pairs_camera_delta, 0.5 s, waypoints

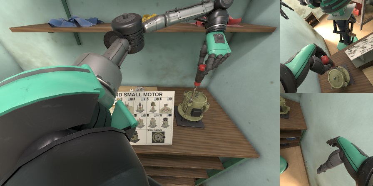R 420 240 -141, 1 77 64, 76 -42 50, 96, tips 15 -12 123, 21 106 124, 4 106 125, -13 107 122, -28 104 102. L 254 -92 415, -3 71 71, 0 -71 71, 14, tips 13 -27 124, 16 -67 125, 7 -45 63, -10 -43 56, -22 -42 51. Base. Head 57 39. Camera 581, -1 -77 -63

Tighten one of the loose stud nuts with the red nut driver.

R: position x=+0 y=+0 z=+0 thumb thumb_x=+0 thumb_y=+0 thumb_z=+0 | L: position x=-1 y=-5 z=-5 rotation rx=-5.8 ry=-29.3 rz=-29.5 grip=-14 thumb thumb_x=+6 thumb_y=-37 thumb_z=-16 index index_x=+6 index_y=+37 index_z=-18 middle middle_x=+0 middle_y=+0 middle_z=+0 ring ring_x=+0 ring_y=+0 ring_z=+0 little little_x=+0 little_y=+0 little_z=+0 | base forward=+0 left=+0 turn_left=+0.0 | head pan=-0.1 tilt=+0.0
